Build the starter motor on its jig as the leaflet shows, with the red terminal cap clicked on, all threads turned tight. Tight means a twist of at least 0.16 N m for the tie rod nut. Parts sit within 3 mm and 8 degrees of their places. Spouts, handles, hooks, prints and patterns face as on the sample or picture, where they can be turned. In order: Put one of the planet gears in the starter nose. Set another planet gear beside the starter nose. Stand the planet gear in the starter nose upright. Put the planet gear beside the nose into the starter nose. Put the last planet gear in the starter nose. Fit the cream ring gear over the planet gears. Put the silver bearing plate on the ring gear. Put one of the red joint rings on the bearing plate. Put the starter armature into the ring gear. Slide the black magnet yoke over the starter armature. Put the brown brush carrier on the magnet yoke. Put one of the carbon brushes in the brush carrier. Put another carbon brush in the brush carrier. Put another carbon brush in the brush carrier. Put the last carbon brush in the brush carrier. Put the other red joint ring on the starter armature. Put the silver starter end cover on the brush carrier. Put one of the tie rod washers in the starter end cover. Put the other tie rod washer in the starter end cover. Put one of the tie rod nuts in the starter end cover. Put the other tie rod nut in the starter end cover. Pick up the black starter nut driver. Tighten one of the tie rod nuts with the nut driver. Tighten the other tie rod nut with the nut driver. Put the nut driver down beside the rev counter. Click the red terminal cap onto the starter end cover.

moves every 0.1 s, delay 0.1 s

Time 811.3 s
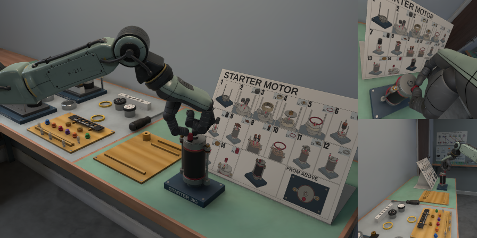C525 R506608443502600501600498509000t522542629i525567631m508554576r487552567e392571437

hold
hold
R500501499
hold
R500501500
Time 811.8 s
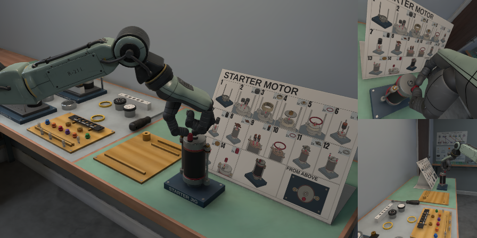C525 R506608443501600502600498509000t522542629i525567631m508554576r487552567e392571437

hold
hold
Rt502511495i502489494
Rt500503498i500497498
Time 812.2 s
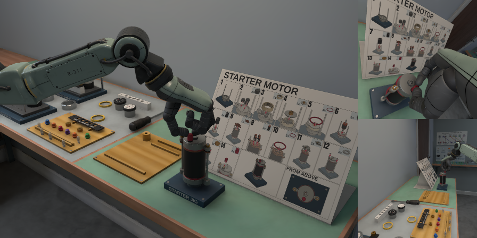C525 R506608443501600502600498509000t522542629i525567631m508554576r487552567e392571437

Rt500499500i500501500
hold
Rt500499500i500502500
Rt500498500
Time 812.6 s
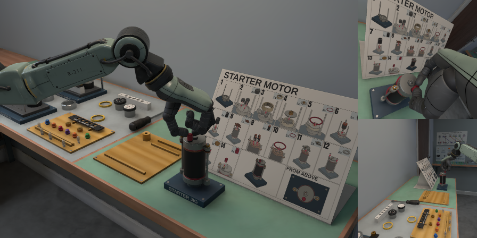C525 R506608443501600502600499509000t522541629i525567631m508554576r487552567e391571437

Rt500496500i499504500
Rt500492500i499508500m500499504r500498504
Rt500495500m500498508r500499506
Rt500499500m500498509r500499506
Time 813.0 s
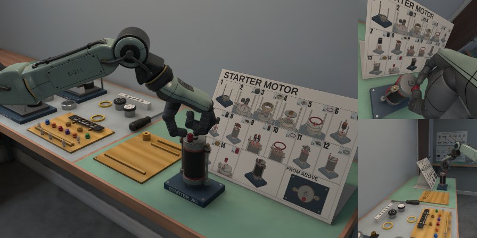C525 R506609443501600502600499509010t522535629i524574631m508553578r487551570e391571437

Rm500500507r500499506
Rm500501506r500498505
Rr500498505
hold
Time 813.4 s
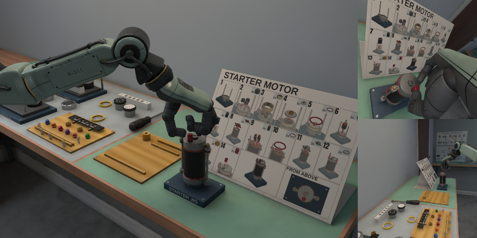C525 R506609443501600502600499509010t522536629i524576631m508552587r487549577e391571437

hold
R500493500
R498485500
R490478498
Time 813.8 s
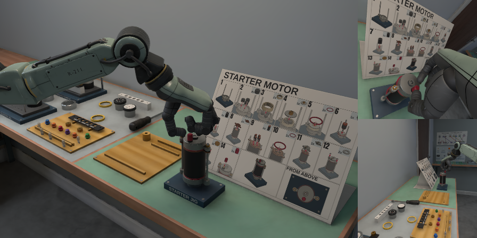C525 R506606443502600502600498509010t522536629i524576631m508553589r487548580e392571437

R480475496
R472476495
R468478494
R472484494
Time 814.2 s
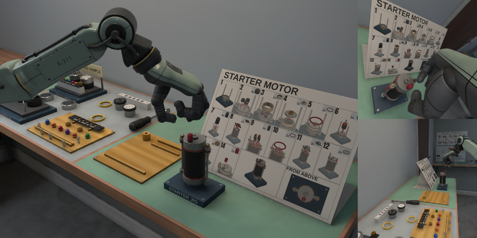C525 R498597442502600501600498509010t522536629i524576631m508553589r487548580e388573436

R481490496
R492496499
R498500500
hold
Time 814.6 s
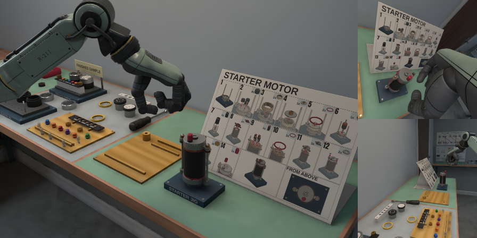C525 R489592440502600501600498509010t522536629i524576631m508553589r487548580e382575436

hold
hold
hold
hold
Rt501501500
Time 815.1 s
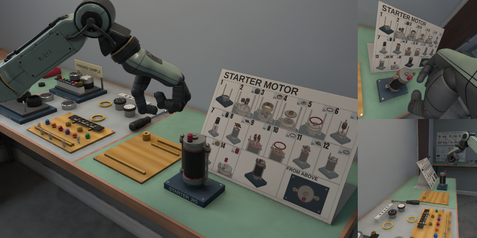C525 R489592440501600502600498509010t522536629i524576631m508553589r487548580e383575436

Rt512506502i498510505m500500506r500500501
Rt539524500i499536511m498510534r500497516
Rt554545488i502574498m497558560r496525553
Rt544560471i509574485m497611538r492585558
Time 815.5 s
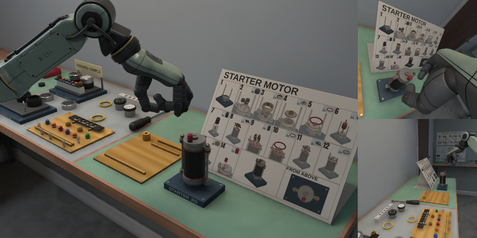C525 R489592440501600501600499509015t561557630i522617642m506566629r486547604e383575436

Rt513563461i510549479m500611499r491621519
Rt489547468i509518488m502567476r495593486
Rt488524482i505507493
Rt492506498i503500500m500496503r500507493
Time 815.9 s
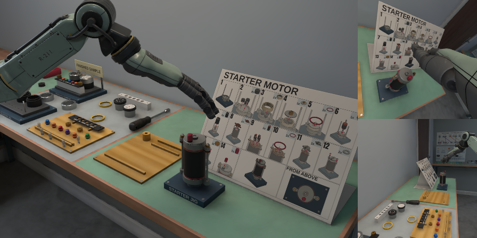C525 R489592440501600502600499509030t573622589i534666621m506677629r478667624e383575436

Rt496493510i503492508m500450523r502474516
Rt490483519i502476519m500390503r506411515
Rt479476520i502473519m501386447r508383470
Rt477481514m502431427r506415430
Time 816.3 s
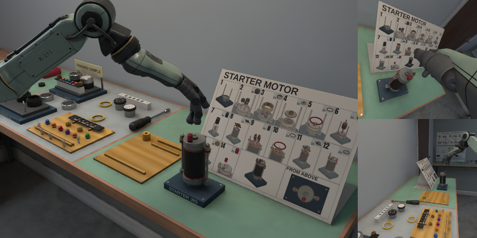C525 R489592440501600501600499509000t560607608i537646638m506565630r484576635e383575436

Rt483489506i501491505m501483449r503468441
Rt491496501i500492504
Rt496496500m500500495r500501492
Rt499496502
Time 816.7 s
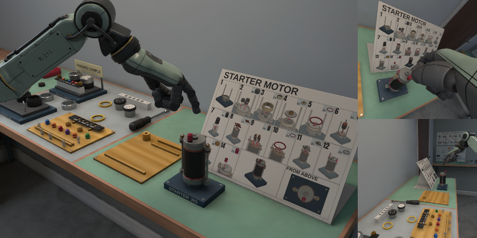C525 R489592440501600501600498509000t542597613i537634644m507548579r487544576e383575436

R499502505498502499500t500497501r500501496
R498506511496503498500
R496510519493506496500
R495514527491509495500
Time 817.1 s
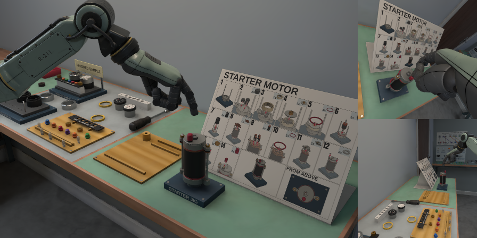C525 R489594443503600497600497505000t542593614i537632645m507548577r487545571e381575437

R493518532490510494500
R494519533489511494500
R494521533488511494500
R495524531487511494500
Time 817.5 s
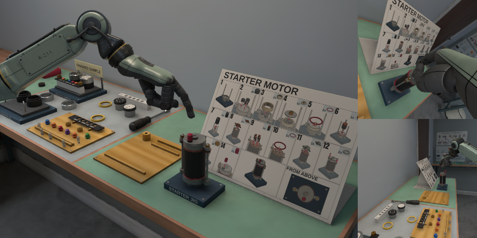C525 R487602456510598480599488490000t542593614i537632645m507548577r487545571e373578443

R497531523488511495500
R500539515489511495500
R502544508490510495500
R503543503491508495500
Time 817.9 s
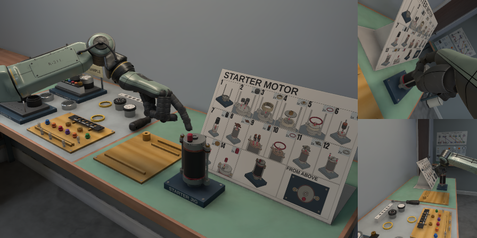C525 R486617464513591461594477477000t542593614i537632645m507548577r487545571e372577449

R503539500493507496500
R502536500494506497500
R502529501495505497500
R501522500496504498500
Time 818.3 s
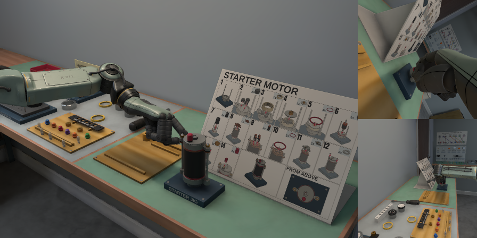C525 R487635464513585449590468469000t542593614i537632645m507548577r487545571e379574456

R501513500498503499500
R500505500
hold
hold
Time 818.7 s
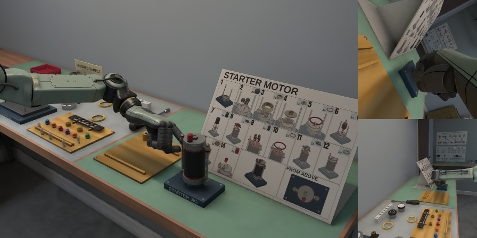C525 R487638464513584447588466468000t542593614i537632645m507548577r487545571e381573458

hold
hold
R502504497
R503507493
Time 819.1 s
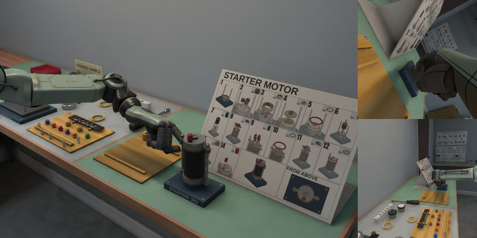C525 R487638464513584447588466468000t542593614i537632645m507548577r487545571e381573458

R502507493
R502504494
R501502495
R501500495
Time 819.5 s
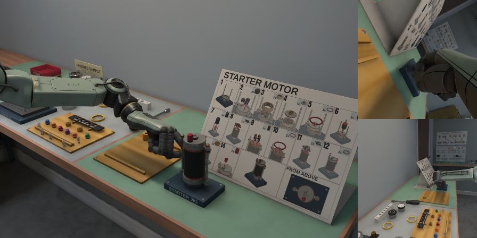C525 R488641461512584447588466468000t542593614i537632645m507548577r487545571e382573457

R500500495
R500500495
hold
Ri498501500
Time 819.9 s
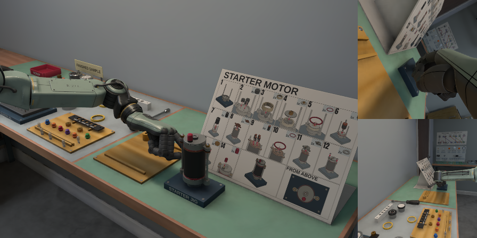C525 R489641460513584447589466468000t542593614i539631645m507548577r487545571e381573456

hold
hold
R500499505i497502499
R500495511
R501485512
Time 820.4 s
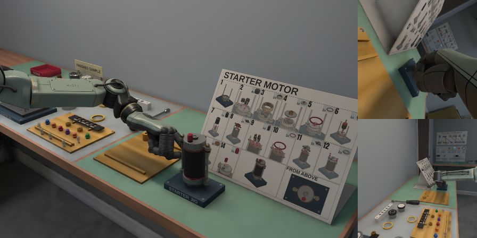C525 R488640462513584447589466468000t542593614i536632645m507548577r487545571e382573457

R501475509i501500500
R501465507501500501500
R501458505503500502500
R502457503506501505500
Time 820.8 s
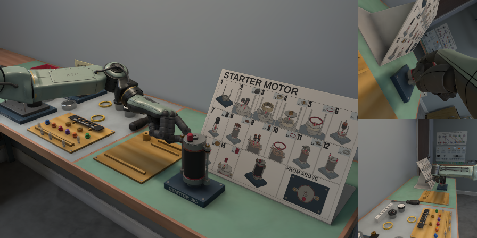C525 R489625465512585449589468467000t542593614i537632645m507548577r487545571e380574457

R503459501509501508500
R504461501511502510500
R503464501512502510500
R503468501512502509500
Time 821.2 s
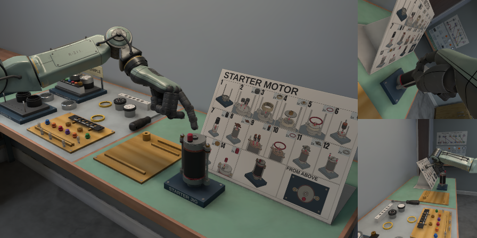C525 R490609467499593463591486462000t542593614i537632645m507548577r487545571e385572457

R503472501511502508500
R503479500508502506500
R502486500505502504500
hold
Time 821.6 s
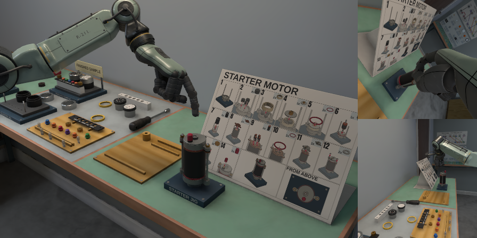C525 R490599467489596476591499458000t542593614i537632645m507548577r487545571e392569457

R500498500501501501500
hold
hold
R500500500
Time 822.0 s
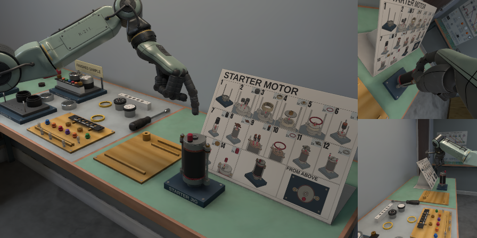C525 R490599467488597477591501458000t542593614i537632645m507548577r487545571e392569457

hold
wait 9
R494497500
R487494501
R477490502
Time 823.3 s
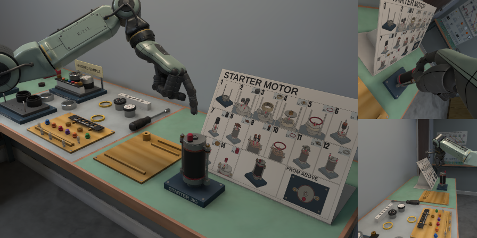C525 R488598467488597477591501458000t542593614i537632645m507548577r487545571e392569457

R470486503
R468485502
R470486502
R477490502
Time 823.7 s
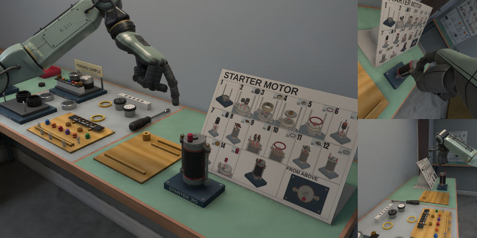C525 R474591469489597477591500458000t542593614i537632645m507548577r487545571e383573456

R485493501
R493497500
hold
R500500500
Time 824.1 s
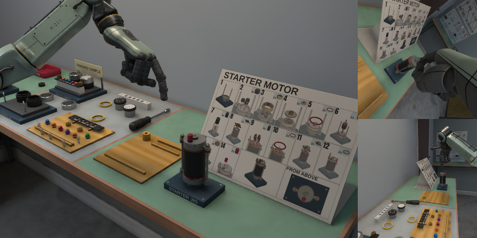C525 R470590469489597477591500458000t542593614i537632645m507548577r487545571e381574455

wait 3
Rt499498502i500499500m500500501
Rt498481519i497498502m500499515r500498506
Rt492451535i494494504m499513548r500498531
Rt487421533i492493504m498550566r498524564
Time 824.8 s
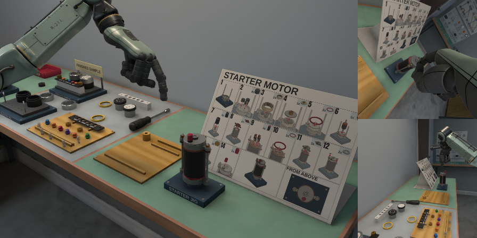C525 R470590469488597477591501458000t541589619i536632645m507547581r487544572e381574455

Rt485424517i494495502m498575552r497566565
Rt486446501m499562523r497583538
Rt490470495
Rt495484496i499500500m500511499r500522499
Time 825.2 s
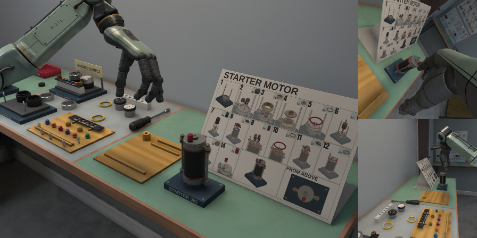C525 R470590469488597477591501458105t523498651i528625649m505619650r484614647e381574455

Rt498492498r500506499
hold
Rm500501500
hold
